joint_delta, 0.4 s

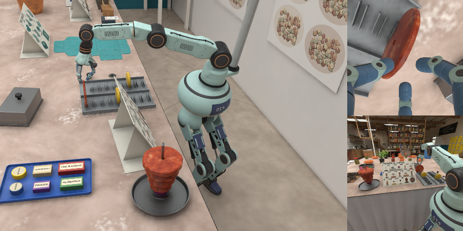R joints 117 70 28 10 77 -9, -357 -673 178, -6 -16 -99, -33 -93 17, 33, tips 0 -25 146, 21 12 146, -21 13 147. Torso joints 238. Base. Camera 1196 -1258 1060, -65 51 -56, 58 81 6

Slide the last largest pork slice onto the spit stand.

R503507490501503499501t500500500i500500500m499500500 B500500500
